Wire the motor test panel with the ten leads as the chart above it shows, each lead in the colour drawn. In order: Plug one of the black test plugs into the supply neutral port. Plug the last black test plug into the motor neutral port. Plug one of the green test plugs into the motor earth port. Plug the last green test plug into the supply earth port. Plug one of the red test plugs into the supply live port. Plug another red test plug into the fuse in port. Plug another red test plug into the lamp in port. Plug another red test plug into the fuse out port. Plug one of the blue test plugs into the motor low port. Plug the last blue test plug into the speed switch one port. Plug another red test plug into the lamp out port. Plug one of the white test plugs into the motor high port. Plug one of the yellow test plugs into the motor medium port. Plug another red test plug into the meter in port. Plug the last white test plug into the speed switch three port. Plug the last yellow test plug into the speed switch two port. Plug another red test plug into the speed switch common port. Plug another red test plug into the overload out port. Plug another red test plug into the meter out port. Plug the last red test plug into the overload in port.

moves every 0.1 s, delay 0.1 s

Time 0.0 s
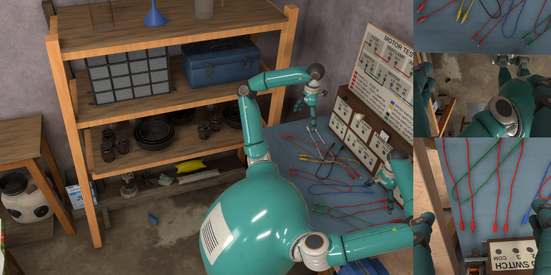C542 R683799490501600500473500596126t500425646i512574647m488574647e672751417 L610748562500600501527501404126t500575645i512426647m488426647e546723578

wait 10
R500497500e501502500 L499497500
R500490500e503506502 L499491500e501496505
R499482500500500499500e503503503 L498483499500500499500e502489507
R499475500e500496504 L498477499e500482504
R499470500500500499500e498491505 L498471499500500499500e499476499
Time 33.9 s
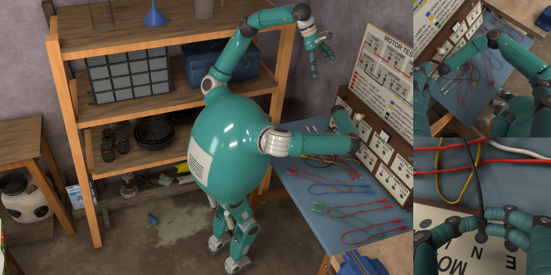C542 R690828599540591487466527590005t500488629i512510630m488511630e655762534 L620688570548585478440513421126t500575645i512426647m488426647e549674633

R505500502
Rt500512493i500490495m500489495
Rt500513492i500489494m500488494
Rt500515490i500487493m500487493
Rt500516489i500487492m500486492
R503500501
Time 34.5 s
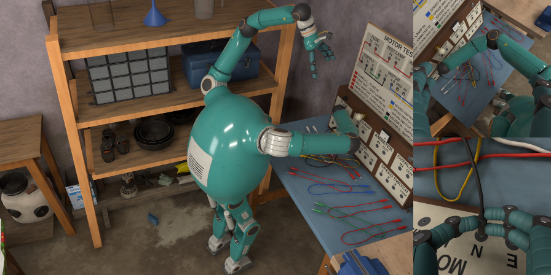C542 R691828600540591487466527590004t500488629i512509630m488511631e655762535 L620688570548585478440513421126t500575645i512426647m488426647e549674633

R507500502i500487492
R511500504
R512500504
R514499504
R515499504
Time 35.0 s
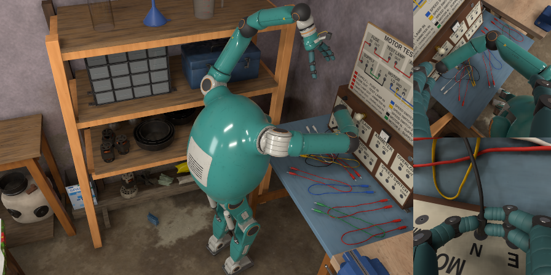C542 R693828600539591487466528590004t500488629i512509630m488510630e655763537 L619688570548585478440513421126t500575645i512426647m488426647e549674633

R513499504
hold
R511499504
R507499502
R504499501
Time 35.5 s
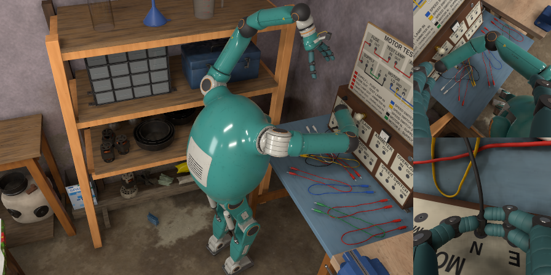C542 R693828600539591487466528590004t500488629i512509630m488510630e655763537 L619688570548585478440513421126t500575645i512426647m488426647e549674633

R503499501
hold
hold
R502499501t500515490i500488493m500487492
R500499500t500508494i500495496m500494495
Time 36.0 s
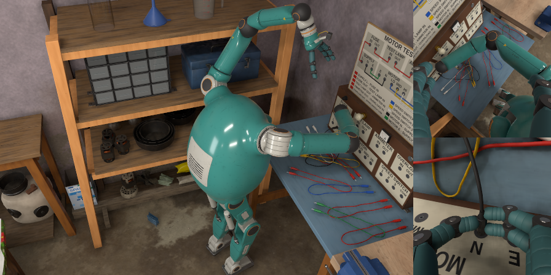C542 R693828600540591487466528590004t500488629i512509630m488510631e655763536 L620688570548585478440513421126t500575645i512426647m488426647e549674633

Rt500498499i500504500m500503499
R499499500t500493501i500508501m500507500
R493494500t500493501i500508501m500508500
R486489499t500494501m500505501
R478484497t500498500i500502500e502489493
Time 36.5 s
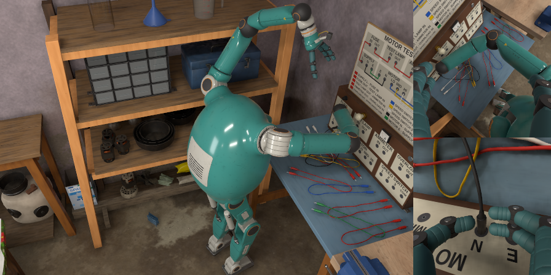C542 R690825600540591487466527590019t500481630i512517631m488517630e655762535 L620688570548585478440513421126t500575645i512426647m488426647e549674633

R470481495
R465481492t500501500
R462486489
R468490489
R475493492
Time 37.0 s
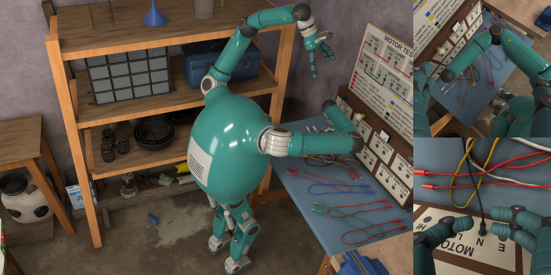C542 R674818597540591488466527590019t500481629i512518631m488518631e656758530 L620688570548585478440513421126t500575645i512426647m488426647e549674633

R486496496
hold
R500500500
hold
hold
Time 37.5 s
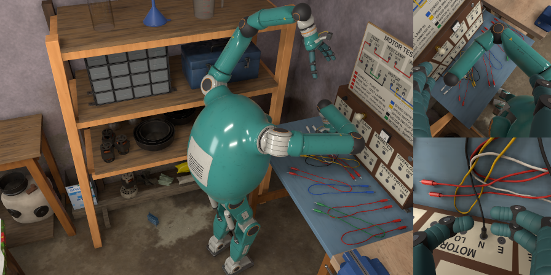C542 R669816595540591487466527590019t500482629i512518631m488518631e656757529 L620688570548585478440513421126t500575645i512426647m488426647e549674633

B499497500
B496491500
B493484499
B491478499
B489473499
B487469499
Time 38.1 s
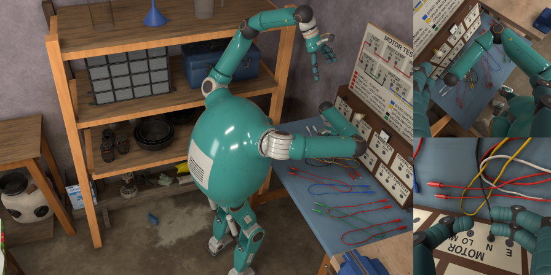C542 R670816588540591487467527590019t500482629i512518631m488518631e657757522 L621688564548585478440513421126t500575645i512426647m488426647e550674627

B486466499
B486465499
B486465499
B486466498
B486469498
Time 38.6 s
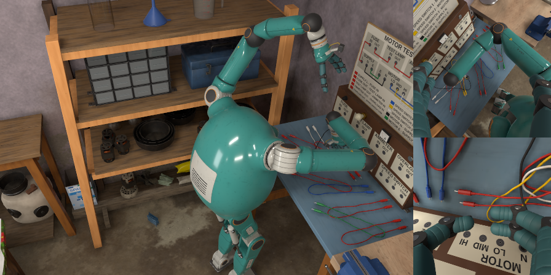C542 R674816567540591487467527590019t500482629i512518631m488518631e661757498 L625688542548585478440513421126t500575645i512426647m488426647e555674604

B488473499
B490477500
B493482500
B496489499
B498495499
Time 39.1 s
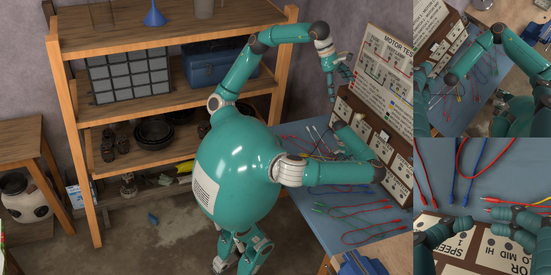C542 R676816553540591487467527591019t500482629i512518631m488518631e663757487 L627688529548585478440513421126t500575645i512426647m488426647e557674593

hold
hold
hold
hold
hold
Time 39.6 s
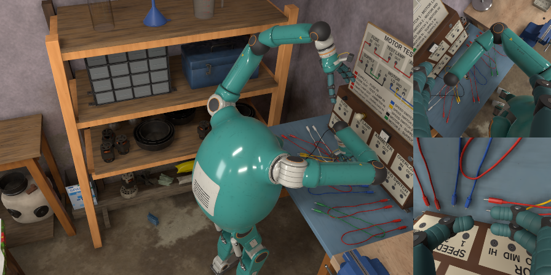C542 R677816552540591487467527591019t500482629i512518631m488518631e663757486 L627688528547585478439513422126t500575645i512426647m488426647e557674591

hold
hold
R492500494
R484500487500498500500
R479500480501487501500
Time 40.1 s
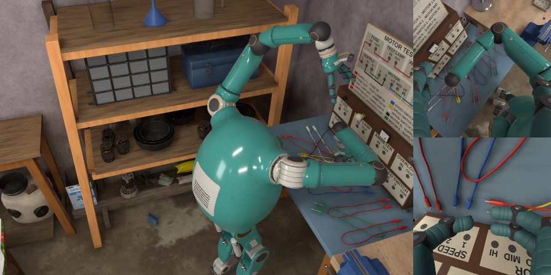C542 R674816550540591487467527590019t500482629i512518631m488518631e663757485 L627688528547585477439513422126t500575645i512426647m488426647e557674591

R476499477503475503500
R475500474503465505500
R476500474503460506500
R477500474502458507500
R478500474501458507500
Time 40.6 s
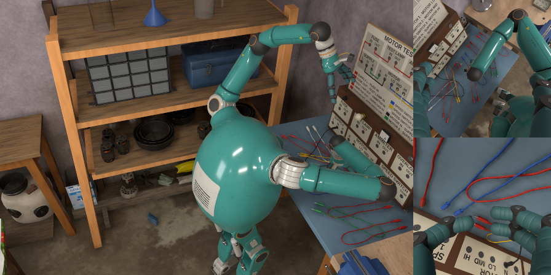C542 R660816537531594515417519553019t500482629i512518631m488518631e660752456 L627688528547585477439513422126t500575645i512426647m488426647e557674591

R479500475501458507500
R479499475500457507500
R479499475498458507500
R479500475497457506500
R478500476497457506500e487485483
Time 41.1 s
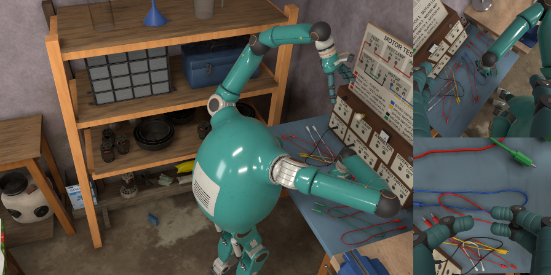C542 R649816525505596526401509487019t500482629i512518631m488518631e651744438 L627688528547585477439513422126t500575645i512426647m488426647e557674591

R478501477496457505500
R480506479495457504500
R482515482494458504500
R488524489494462503500
R494530495495469501500
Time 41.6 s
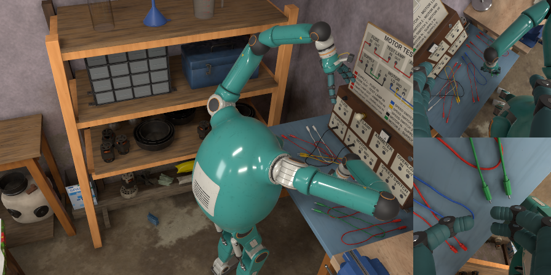C542 R638820513481598511439497421019t500482629i512518631m488518631e648742434 L627688528547585478439513422126t500575645i512426647m488426647e557674591

R498530498497482500500
R500523499499493500500
R500513500
hold
hold
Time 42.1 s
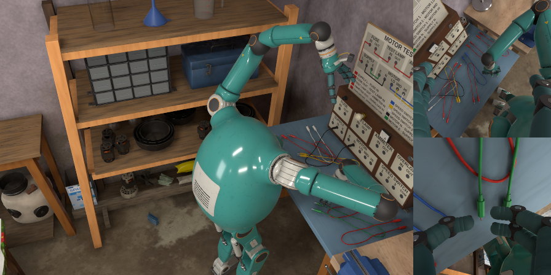C542 R637832512478598503459494409019t500482629i512518631m488518631e653751440 L627688528547585478439513422126t500575645i512426647m488426647e557674591

hold
R500509500500502499500
R501518500500503498500
R500520500e502508504
R500516500
R501510501
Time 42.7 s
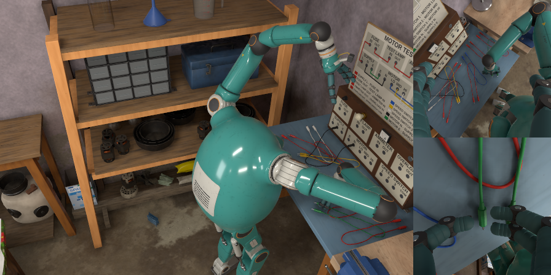C542 R637838512480598504456494410019t500482629i512518631m488518631e653753441 L627688528547585478439513422126t500575645i512426647m488426647e557674591

R501506502
R501504501
R500504500
hold
hold
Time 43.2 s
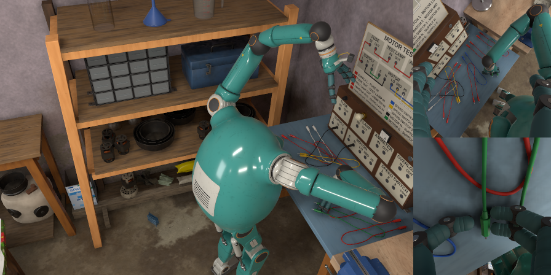C542 R637841513480598504456494410019t500482629i512518630m488518631e654755442 L627688528547585478439513422126t500575645i512426647m488426647e557674591

R500501500
R500502500
Ri500500501
R500503500
R500500500
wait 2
Ri500500501
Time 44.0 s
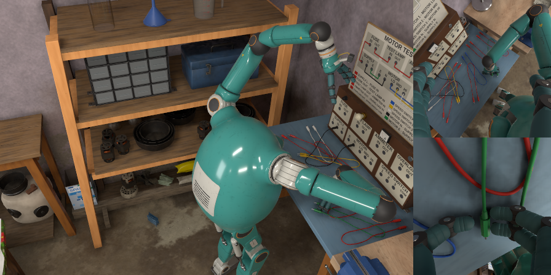C542 R637841513480598504456494410019t500482629i512517630m488518631e654755442 L627688528547585478439513422126t500575645i512426647m488426647e557674591

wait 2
Rt500505500i500495501m500495500
Ri500495500
Ri500495500m500495500
Rt500503500i500495500m500495500
Rt500503500i500495500m500495499
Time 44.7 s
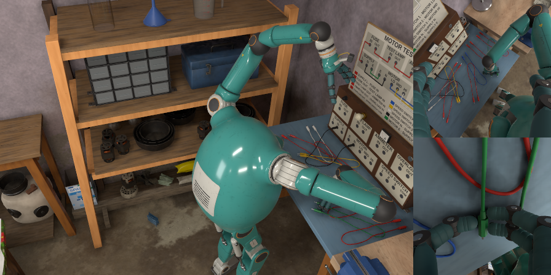C542 R637841513480598504456494410010t500486629i512513630m488513631e654755442 L627688528547585478439513422126t500575645i512426647m488426647e557674591

Rt500498500m500500499
Rt500504496i500497498m500495497
Rt500511492i500493495m500491494
Rt500516489i500490493m500488493
Rt500515491i500489494m500487494
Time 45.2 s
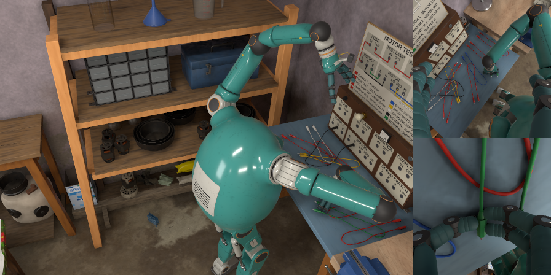C542 R637841513480598504456495410005t500487628i512509629m488510630e654756442 L627688528547585478439513422126t500575645i512426647m488426647e557674591

R500496500t500512493i500491496m500489495
R500488500t500510494i500492496m500490496
R500479500t500511494
R500471501m500490495
R500465500
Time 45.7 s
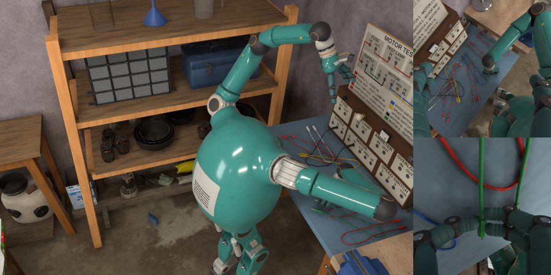C542 R637835513480598504456495410005t500488629i512509630m488510630e653751440 L627688528547585478439513422126t500575645i512426647m488426647e557674591

R500462500
R499464500
R499470500
R500480500t500511493i500491495m500489495
hold
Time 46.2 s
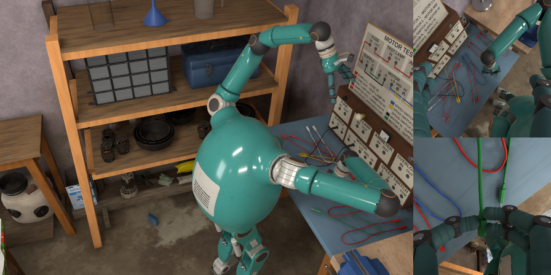C542 R637817513481598504456495410005t500488629i512509630m488510630e651742438 L627688528547585478439513422126t500575645i512426647m488426647e557674591

R500498501
hold
R500500500
hold
B502503502
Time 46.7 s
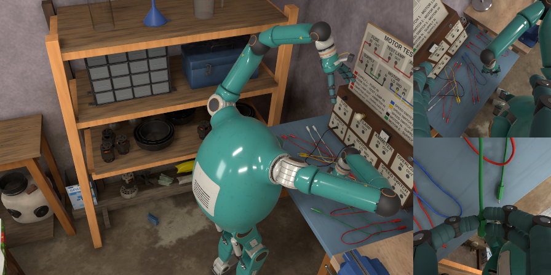C542 R637816513480598504456495410004t500488629i512509630m488510631e651742438 L627688528547585478439513422126t500575645i512426647m488426647e557674591

B505509507
B509516512
B512522517
B515527521
B517531524
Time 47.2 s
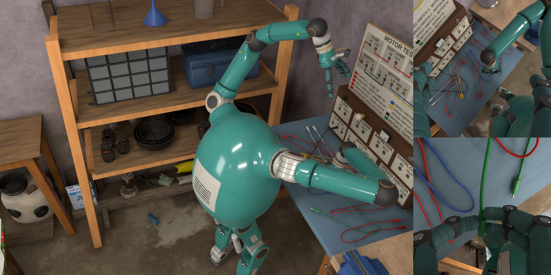C542 R637816528480598503460495408004t500488629i512509630m488510631e655742454 L626688542548585480443513419126t500575645i512426647m488426647e553674602

B519534526
B519535528
B519535528
B518533526
B517530523
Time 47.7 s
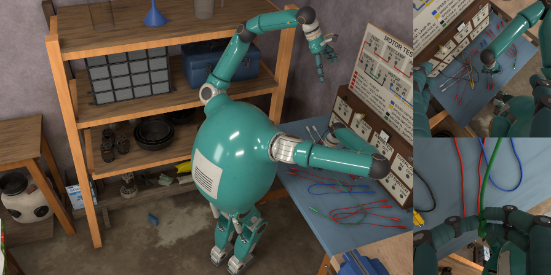C542 R635816558480598500470494405004t500488629i512509630m488510631e660742486 L623688571550585485452513413126t500575645i512426647m488426647e544674624

B514526520
B511521517
B508515512
B505508506
hold
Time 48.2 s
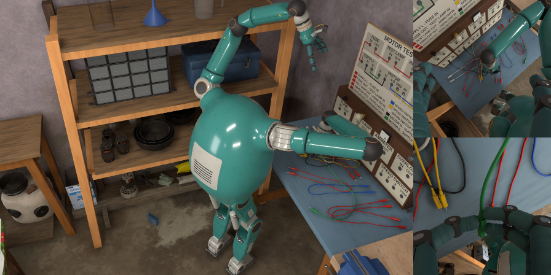C542 R632816575480598499475494403004t500488629i512509630m488510631e661742504 L619688587551585487456513411126t500575645i512426647m488426647e538674635

hold
hold
hold
hold
hold
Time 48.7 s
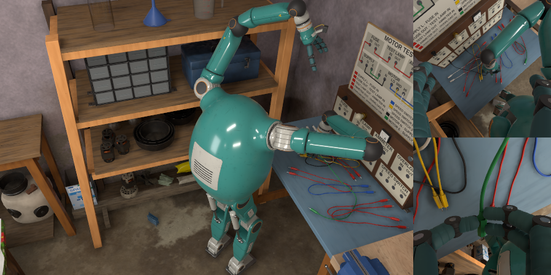C542 R632816574480598500475494403004t500488629i512509630m488510631e661742504 L619688587551585488456513411126t500575645i512426647m488426647e538674635

hold
hold
hold
hold
R508500506
R517500513
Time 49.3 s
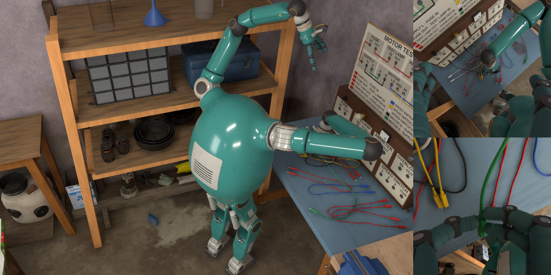C542 R632816574480598500475494403004t500488629i512509630m488510631e661742504 L619688587551585488456513411126t500575645i512426647m488426647e538674635

R525500521
R531500527500501500500
R534499529501506500500
R532499527501513500500t500512492i500490495m500489494
R526500520501525499500t500512493i500491495
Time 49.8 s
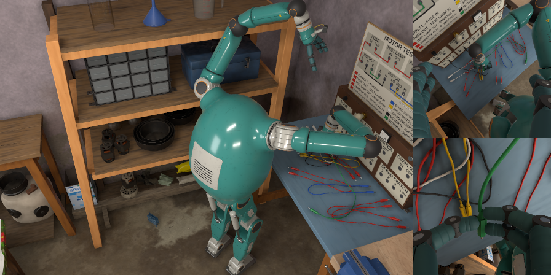C542 R646816586479598500472494404004t500488629i512509630m488510631e664746512 L619688587551585488457513411126t500575645i512426647m488426647e538674635

R519500514502537498500e499496497
R516500512503543498500t500513491i500490494m500488493e498494492
R515499512503543498500t500515490i500488493m500487492e498496494
R515500512502543498500t500516489i500487492m500485491e499498497
R515500512502544498500
